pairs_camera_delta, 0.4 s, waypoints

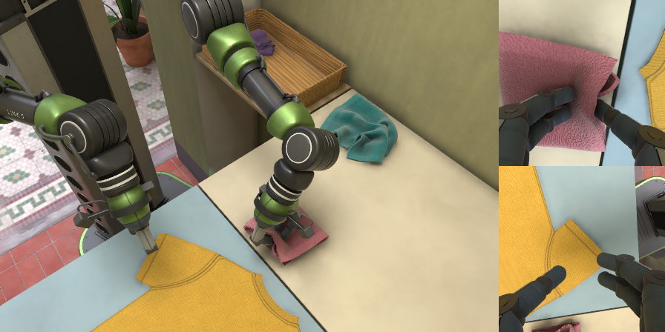R -194 128 737, 0 61 79, -53 -67 52, 33, tips 0 -26 145, 12 24 147, -12 24 146. L 52 140 821, 3 59 81, -78 51 -35, 18, tips 0 18 145, 12 -17 146, -12 -18 146. Base. Camera 776, 0 -61 -79

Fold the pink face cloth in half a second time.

R: position x=+0 y=+0 z=+0 grip=-1 thumb thumb_x=+0 thumb_y=+0 thumb_z=+0 index index_x=+0 index_y=+0 index_z=+0 middle middle_x=+0 middle_y=+0 middle_z=+0 | L: position x=+4 y=-1 z=+4 grip=-18 thumb thumb_x=+0 thumb_y=-12 thumb_z=-5 index index_x=+0 index_y=+10 index_z=-3 middle middle_x=+0 middle_y=+10 middle_z=-3 | base forward=+0 left=+0 turn_left=+0.0
